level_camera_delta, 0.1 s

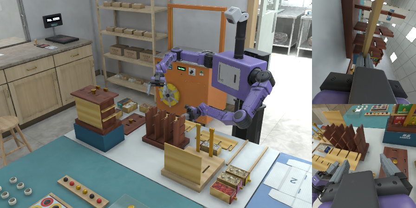R -26 790 1754, -19 53 -83, -98 0 22, 94. L 130 926 1642, -79 1 -61, -1 -100 0, 7. Base. Camera 1009, -1 44 90, 100 3 0

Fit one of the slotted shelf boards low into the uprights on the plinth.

R500500500 L495498493500500500493 B500500500
